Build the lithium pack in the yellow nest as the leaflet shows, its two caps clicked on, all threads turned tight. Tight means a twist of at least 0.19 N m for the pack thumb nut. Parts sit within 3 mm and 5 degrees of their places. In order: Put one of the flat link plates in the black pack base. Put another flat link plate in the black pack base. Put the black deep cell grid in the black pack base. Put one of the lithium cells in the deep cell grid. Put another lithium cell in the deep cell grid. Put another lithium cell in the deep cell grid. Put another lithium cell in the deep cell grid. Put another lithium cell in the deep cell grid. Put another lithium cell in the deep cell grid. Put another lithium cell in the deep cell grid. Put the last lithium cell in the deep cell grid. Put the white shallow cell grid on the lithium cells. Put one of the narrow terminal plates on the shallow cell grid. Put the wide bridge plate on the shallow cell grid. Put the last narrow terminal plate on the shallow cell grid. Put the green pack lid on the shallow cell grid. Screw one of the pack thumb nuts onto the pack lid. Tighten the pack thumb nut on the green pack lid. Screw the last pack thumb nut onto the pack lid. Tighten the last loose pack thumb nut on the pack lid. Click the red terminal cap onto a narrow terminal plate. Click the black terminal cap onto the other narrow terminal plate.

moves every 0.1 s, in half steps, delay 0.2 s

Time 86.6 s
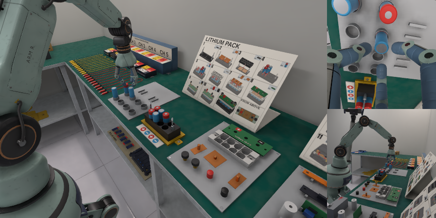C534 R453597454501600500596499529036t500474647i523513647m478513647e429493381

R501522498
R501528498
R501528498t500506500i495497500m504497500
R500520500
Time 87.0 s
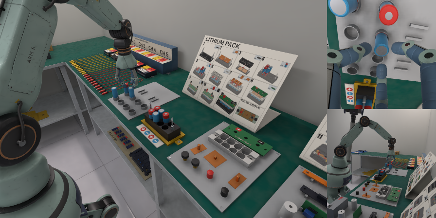C534 R453601454500600500596500529036t500474647i523513647m478513647e430494383

R500512500t500506500i494497500m504497500
Rt500506500i494497500m505497500
Rt500506500i494497500m505498500
Rt500502499i497499499m501500499
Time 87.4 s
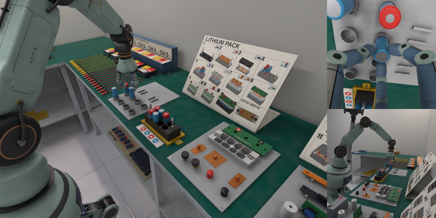C534 R453604454500600500596500529024t500481647i517510648m482510647e430495384

Rt500505497i493496496m505497497
Rt500507496i491494494m508495495
Rm508495496
R500496500i492494496m508496497
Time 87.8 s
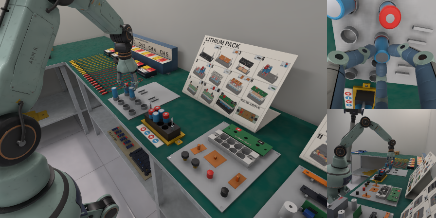C534 R453604454500600500596500529022t500482647i516510647m483510647e430495384

R500476500
R500452500
R501424498
R505404492
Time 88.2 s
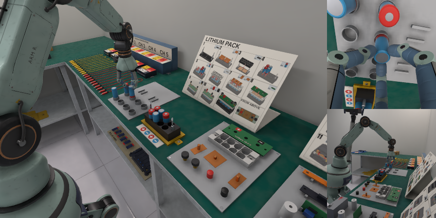C534 R453599454501600500596499529021t500482647i516510647m483510647e430494382

R521408471
R540432447
R554462428
R562486416
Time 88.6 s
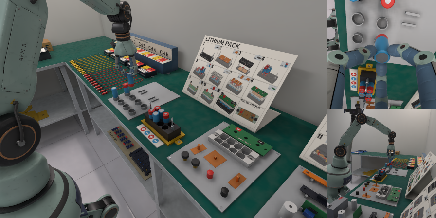C534 R458581447501600500596499529021t500482647i516510647m483510647e428487372

R565498411
R563500412
R563500412
R564500413
